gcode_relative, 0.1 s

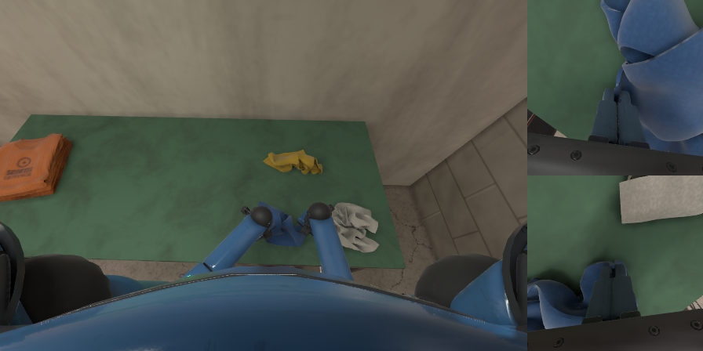R 341 -181 855, 2 1 -100, -69 -73 -2, 4. L 326 4 853, 1 -2 -100, 61 -80 2, 6. Base. Head 0 60. Camera 97 0 1749, 50 0 -87, 0 -100 0

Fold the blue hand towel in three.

T1 G91 G1 X0.0 Y-0.2 Z7.2 A0.3 B0.0 C-2.2 S0.0
T2 G91 G1 X2.1 Y0.6 Z7.6 A-0.3 B0.1 C1.9 S7.2
